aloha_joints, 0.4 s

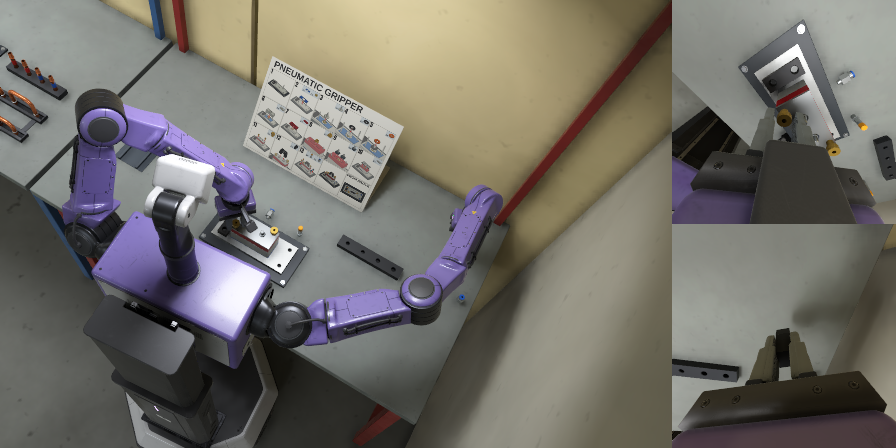R joints 111 59 57 58 76 100 -51, 562 -545 91, 0 0 -100, 25 -97 0, 19. L joints 157 6 50 128 -16 -53 125, 307 20 119, -1 0 -100, 68 -73 -1, 28. Torso joints 690. Base. Camera -320 -342 1547, 46 8 -88, 40 -91 13
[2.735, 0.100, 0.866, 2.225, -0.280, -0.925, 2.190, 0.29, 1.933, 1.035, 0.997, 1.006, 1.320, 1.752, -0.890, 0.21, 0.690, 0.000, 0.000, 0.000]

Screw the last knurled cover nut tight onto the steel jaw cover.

[2.609, 0.205, 0.939, 2.227, -0.453, -1.020, 1.815, 0.00, 1.933, 1.035, 0.997, 1.006, 1.320, 1.752, -0.890, 0.01, 0.690, 0.000, 0.000, 0.000]
